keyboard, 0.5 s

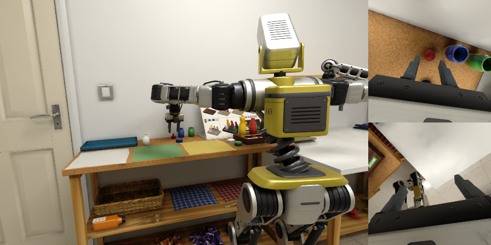R 716 109 1018, 0 100 0, 98 0 -22, 110. L -78 241 1293, -11 94 32, 95 0 32, 44. Base. Camera 301, -1 15 99, 100 4 0

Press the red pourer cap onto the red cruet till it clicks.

L> a2 f22 w6
